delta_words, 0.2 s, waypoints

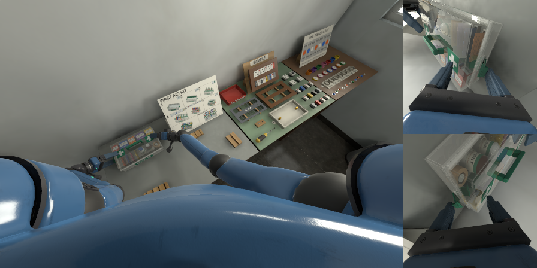R -294 805 411, -83 50 26, -56 -74 -36, 76. L -544 807 258, 46 65 60, -56 74 -37, 76. Base. Camera 876, 0 88 47, 100 0 0

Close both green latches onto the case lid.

R right 1 up 1 away 1 tipaway 0 L left 1 near 1 tipaway 0
